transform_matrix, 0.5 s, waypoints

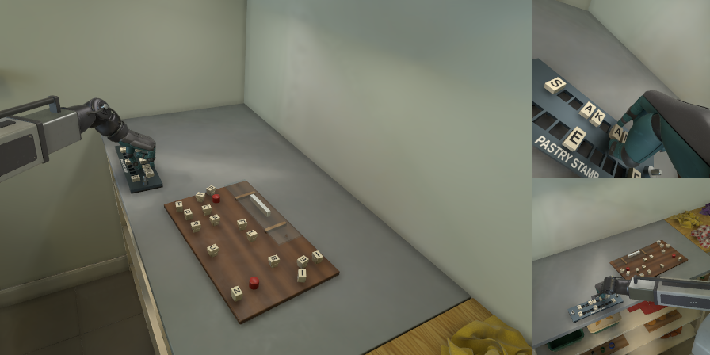R 659 269 29, 3 -3 -100, 96 -28 3, 7, tips 15 28 121, 16 68 123, 7 33 70, -8 28 65, -17 31 57. Base. Camera 215 -700 654, 60 59 -54, 72 -69 6
matrix: 0.282 0.959 0.027 0.659 0.959 -0.282 -0.029 0.269 -0.020 0.034 -0.999 0.029; gripper: 0.007; thumb: 0.015 0.028 0.121; index: 0.016 0.068 0.123; middle: 0.007 0.033 0.070; ring: -0.008 0.028 0.065; little: -0.017 0.031 0.057
base: 0.000 0.000 0.000

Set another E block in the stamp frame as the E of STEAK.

matrix: 0.251 0.968 0.018 0.669 0.967 -0.250 -0.049 0.193 -0.043 0.029 -0.999 0.060; gripper: 0.013; thumb: 0.015 0.024 0.121; index: 0.015 0.071 0.123; middle: 0.007 0.034 0.077; ring: -0.008 0.029 0.071; little: -0.018 0.031 0.064
